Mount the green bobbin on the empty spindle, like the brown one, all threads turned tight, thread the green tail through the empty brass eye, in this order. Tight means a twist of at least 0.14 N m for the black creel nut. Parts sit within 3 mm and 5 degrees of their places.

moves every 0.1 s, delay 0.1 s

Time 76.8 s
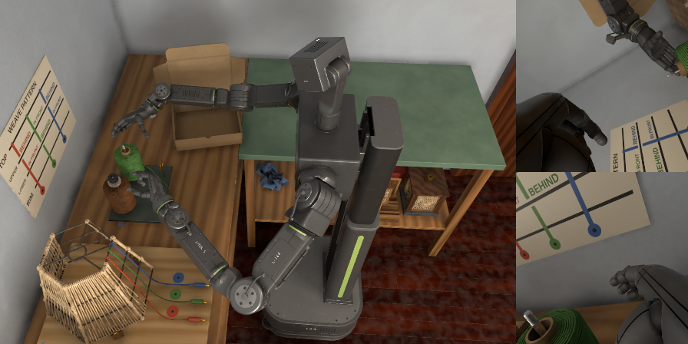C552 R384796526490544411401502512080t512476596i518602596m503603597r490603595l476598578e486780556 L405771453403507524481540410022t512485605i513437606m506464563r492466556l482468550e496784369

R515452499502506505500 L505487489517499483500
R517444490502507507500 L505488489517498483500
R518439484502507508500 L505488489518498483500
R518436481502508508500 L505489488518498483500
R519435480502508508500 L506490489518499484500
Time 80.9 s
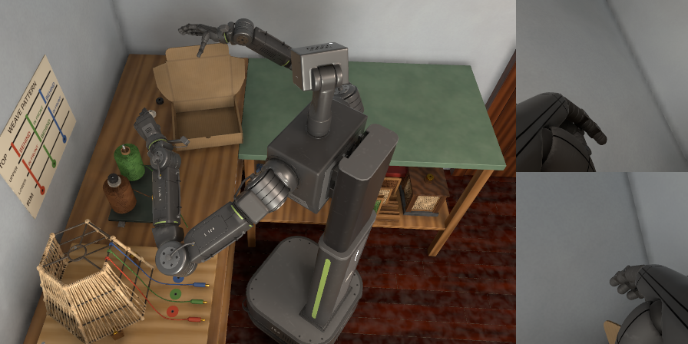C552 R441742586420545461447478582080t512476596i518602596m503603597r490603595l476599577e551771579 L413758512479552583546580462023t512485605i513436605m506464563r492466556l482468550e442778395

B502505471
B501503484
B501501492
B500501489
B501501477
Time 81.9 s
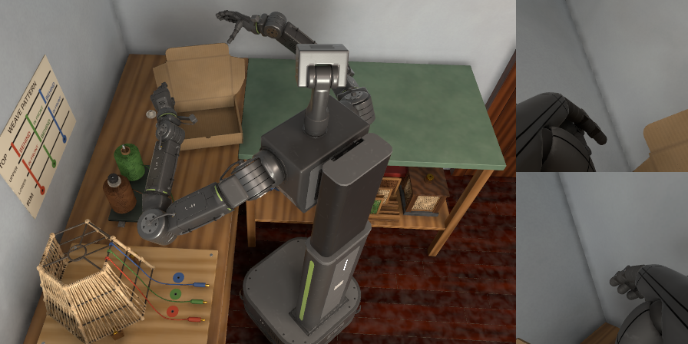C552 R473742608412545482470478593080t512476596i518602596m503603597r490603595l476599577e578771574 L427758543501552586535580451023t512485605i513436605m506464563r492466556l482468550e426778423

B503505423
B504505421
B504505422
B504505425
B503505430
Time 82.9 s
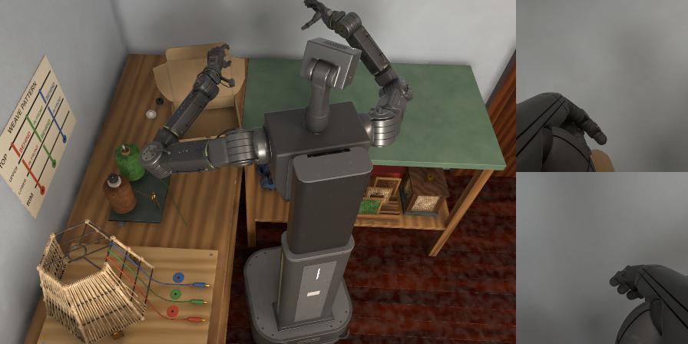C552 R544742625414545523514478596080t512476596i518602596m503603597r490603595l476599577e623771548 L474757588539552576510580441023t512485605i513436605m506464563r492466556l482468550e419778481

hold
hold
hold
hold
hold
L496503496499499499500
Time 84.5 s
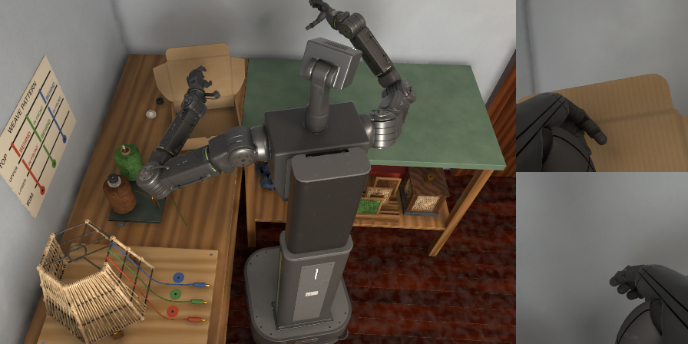C552 R545741625414545524515478596080t512476596i518602596m503603597r490603595l476599577e623771547 L449777578532557576545561435023t512485605i513436605m506464563r492466556l482468550e419781460

L443539490489481487500e504504485
L443539492489481487500e504505491
L443539494489481487500e503505497
L443540496490481487500e502505503
L443540498490480487500
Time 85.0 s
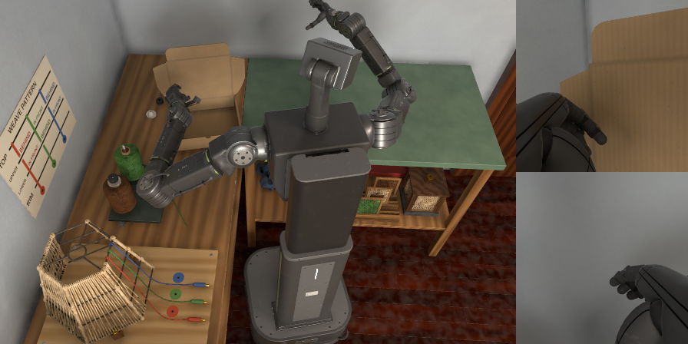C552 R545741625414545524515478596080t512476596i518602596m503603597r490603595l476599577e623771547 L423795574523564573573538443023t512485605i513436605m506464563r492466556l482468550e421783454

L444540500490480487500
L444540501490480487500
L445540503490481487500
L446540504491481487500
L451538505492482488500
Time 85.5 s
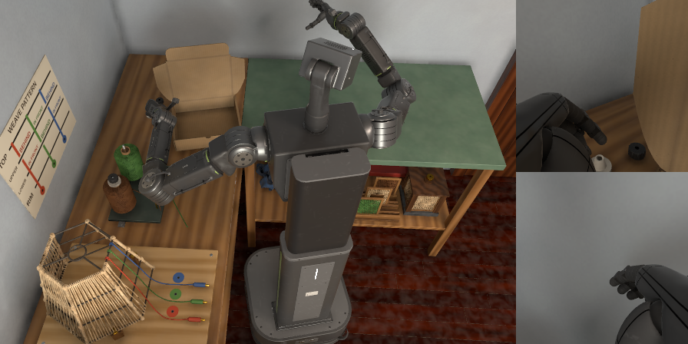C552 R545741625414545524515478596080t512476596i518602596m503603597r490603595l476599577e623771547 L399812574517570569591516462023t512485605i513436605m506464563r492466556l482468550e421786461

L457533504493484489500
L468525504494488492500e504504527
L477517503496491495500e502501521
L488509501497495497500e502501514
L495504500e502501508
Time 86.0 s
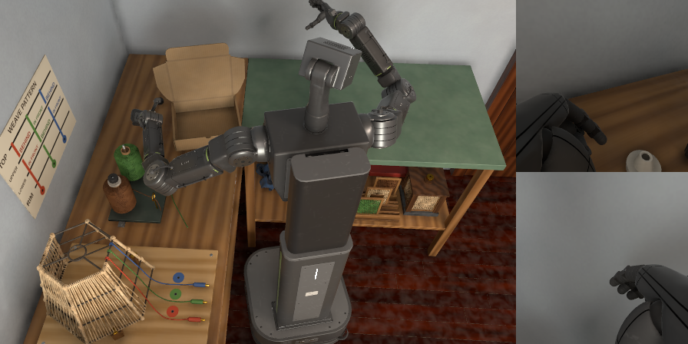C552 R545741625414545524515478596080t512476596i518602596m503603597r490603595l476599577e623771547 L383825576513574566598501479023t512485605i513436605m506464563r492466556l482468550e423787470

Le501501504
hold
hold
hold
L502501502
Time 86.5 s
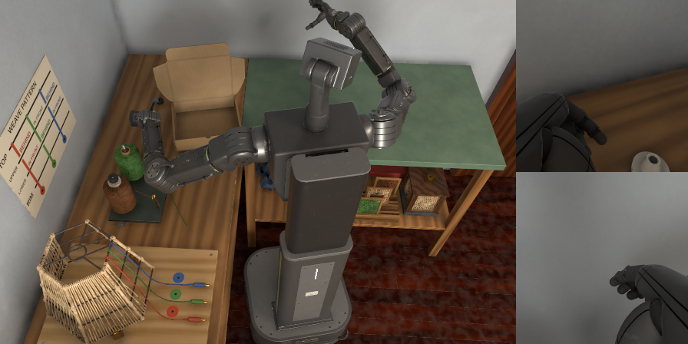C552 R545741625414545524515478596080t512476596i518602596m503603597r490603595l476599577e623771547 L382825576513575565598500481023t512485605i513436605m506464563r492466556l482468550e423788471

L503503506
L504507513501499501500
L505510519
L506512522
L507512522
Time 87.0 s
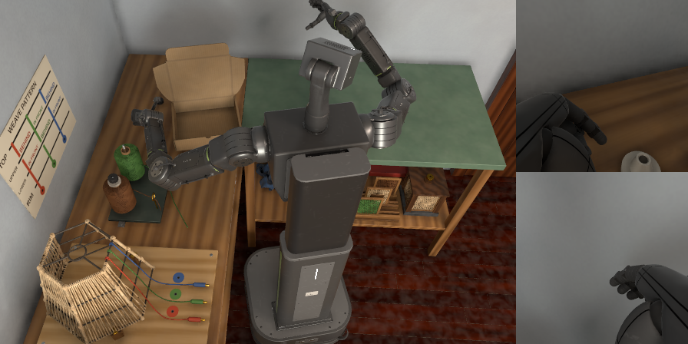C552 R545741625414545524515478596080t512476596i518602596m503603597r490603595l476599577e623771547 L383829582512574566598500481023t512485605i513436605m506464563r492466556l482468550e426791477

L506511520
L505510516t500496500i500503500
L504508512t500494500i500505500
L503505508t500494500i500505500
L502502505t500495500i500505500
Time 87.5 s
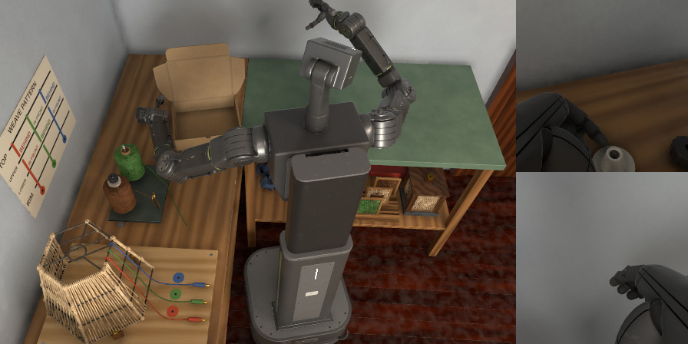C552 R545741625414545524515478596080t512476596i518602596m503603597r490603595l476599577e623771547 L385833589512574566598500481016t513480605i513440605m506464563r492466556l482468550e430793485

Lt500495500i500506500
Lt500497499i500504499
Lt500491498i501509498m500500498r500500498l501499498
Lt501485496i502515496m500500497
Lt501484495i502516495r500500497l501500498
Lt501486496i502513496m500500497l500500498
L500500500t500491498i501509498m500500497r500500498l500500498
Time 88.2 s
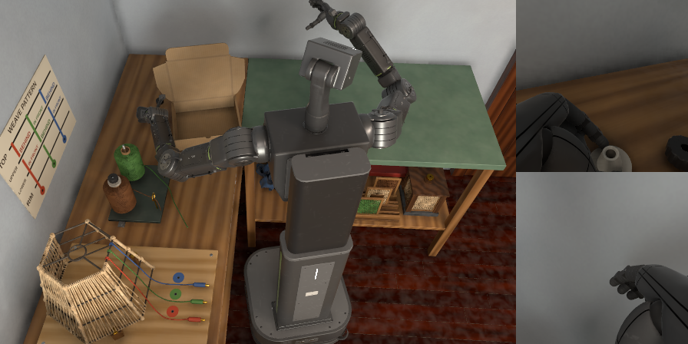C552 R545741625414545524515478596080t512476596i518602596m503603597r490603595l476599577e623771547 L385833589512574566598501481015t513480605i513441605m506464559r492466553l482467547e430793486

Lt500493498i501507498r500500498l500500498
Lm500500497r500500498l500500498
Lt500492498i501508498r500500498
Li501507499r500499498l500499499
L501498499i501508499m500499499l500499499
L501495499i501507499m500499499
L502489497501501500500r500499499
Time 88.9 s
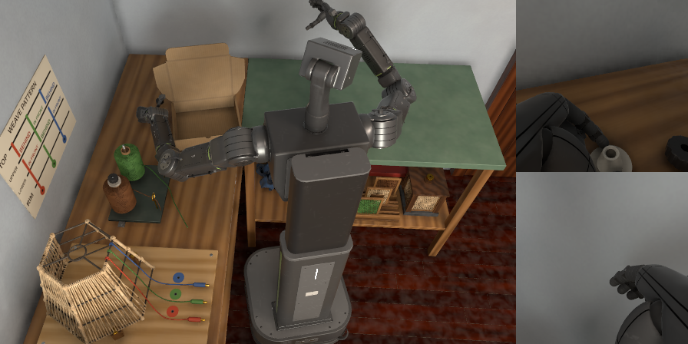C552 R545741625414545524515478596080t512476596i518602596m503603597r490603595l476599577e623771547 L385833590512574566598500481015t513480604i513441606m506463555r492466549l482466545e430793486

L504482493502502500500i500507498
L510475486503505499500
L516470477504508498500e482487464
L523466470506512497500i501508498e477480453
L530464466508516496500t500490498i501510498l500500499e475472446
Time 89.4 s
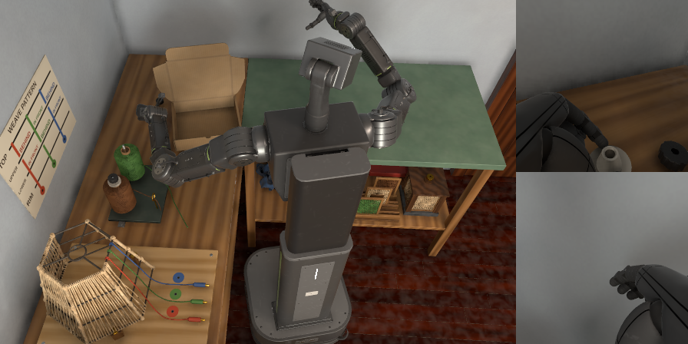C552 R545741625414545524515478596080t512476596i518602596m503603597r490603595l476599577e623771547 L389824583518571568597500474016t513480604i512441605m506463555r492465549l482466544e425790474

L538462467509519495500t501488498i502511498m500500499r500499499l500499499e476466447
L544460471509520495500t501487497i502513497e478460454
L550458478508521496500t501485496i502514496m500500499
L553458486507521497500t501484496i501516496
L556459493507521498500r499500499l500500499
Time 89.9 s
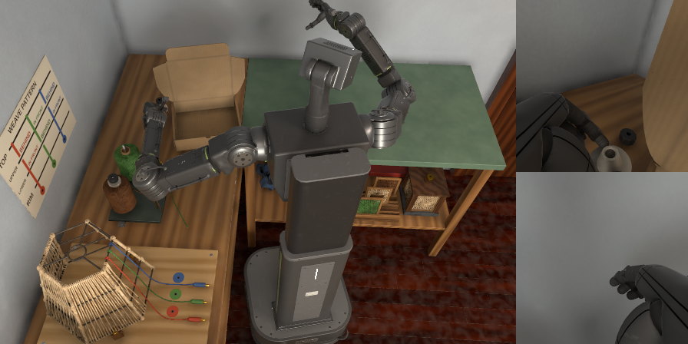C552 R545741625414545524515478596080t512476596i518602596m503603597r490603595l476599577e623771547 L407807573540562568586500450015t513480605i513441606m506463553r492464548l482465543e416775456

L557461499507521499500m500499499
L559463504506520500500
L561466506506520501500
L563469507505519502500
L564473507505519503500
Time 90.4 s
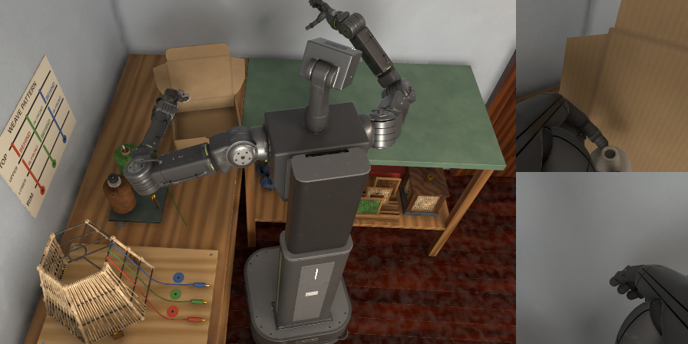C552 R545741625414545524515478596080t512476596i518602596m503603597r490603595l476599577e623771547 L432793574557557559569505428016t513480605i512441606m506462553r491464547l481465542e413766457

L565476506505518505500
L566480505505518506500
L564484503505517507500
L559487501504516507500
L549490499504513506500
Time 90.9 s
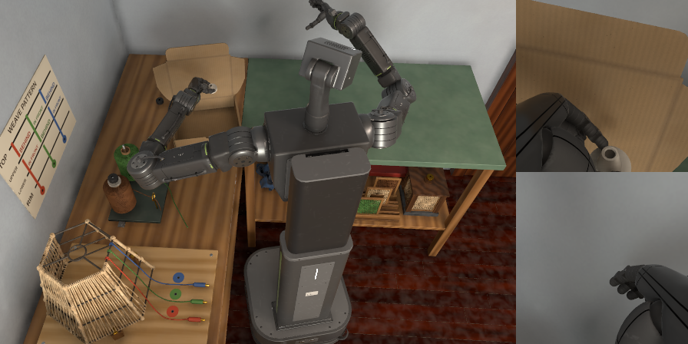C552 R545741625414545524515478596080t512476596i518602596m503603597r490603595l476599577e623771547 L458785576565559548549515414016t513480605i512441606m506462553r491464547l481465542e415772465

L537493498503510505500
L525496498
Lt501489497i502511497
Lt501493498i502507498
L502499499500501500500m500501501r500500501l501500501
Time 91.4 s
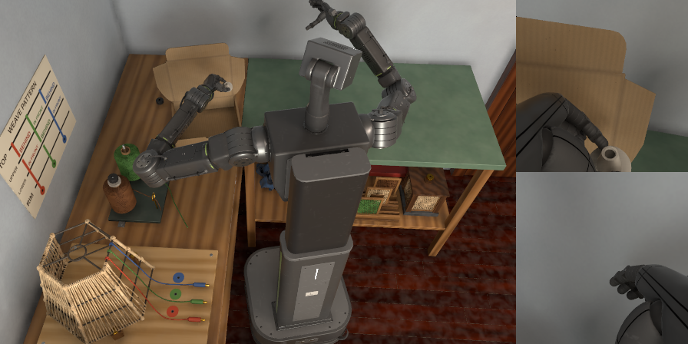C552 R545741625414545524515478596080t512476596i518602596m503603597r490603595l476599577e623771547 L468784576567561543541519411016t513480604i513441606m506462553r491464547l481465542e416776469

hold
Lm500501502l501501501
L500499499
hold
Rt500501501i499498501m500494502r500498500
Rt501505503i498494504m500469502r499480505l500494505
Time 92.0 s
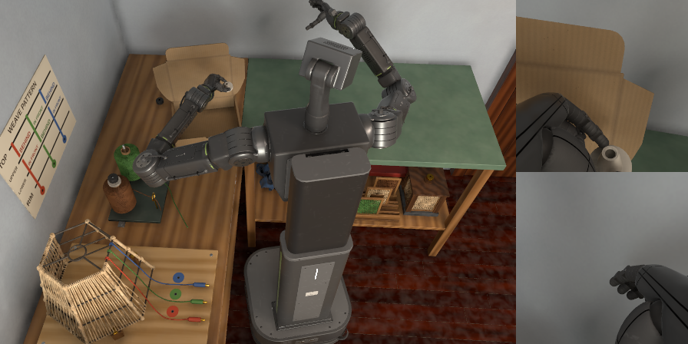C552 R545741625414545524515478596080t512476596i517602596m503601598r490603595l476599577e623771547 L468784576567561543540519410016t513480604i513441605m506463555r491464548l482466544e416776469

Rt502509506i496490507m501444485r500447495l502468512
Rt500511506i496489506m502446468r501438473l505442497
Rt501509505m501468466r502456458l506444469
Rt499505502r501483470l503469463
Rr501497488l501493476
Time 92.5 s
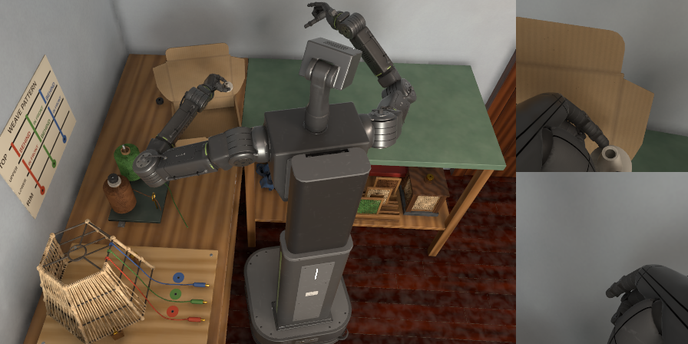C552 R545741625414545524515478596062t513489603i513590604m505537565r491534561l482532559e623771547 L468784576567561543540519410016t513480604i513441605m506463555r491464548l482466544e416776469

Rm500499497l500500492
Rr501500498l500501497
Rr500500498l501500499 B500500504
Rr500500497l501500499 B499499513
B499499525
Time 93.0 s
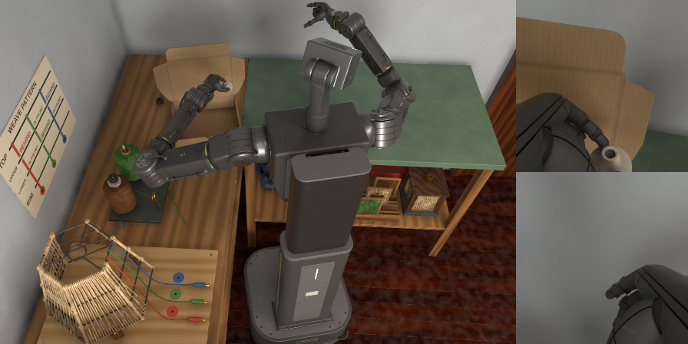C552 R543742625414545523514478596061t513489603i513589604m505536562r492534557l482532551e622771548 L467784575566561544541519411016t513480604i513441605m506463555r491464548l482466544e416776467

B498498536
B498498546
B497497556
B497497564
B497496570
